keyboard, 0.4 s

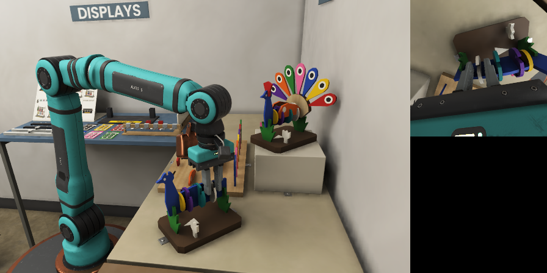R 6 387 658, 1 100 0, -84 1 -53, 22. Camera 1351, -1 35 94, 100 4 0

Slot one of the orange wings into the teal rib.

> r17 w1
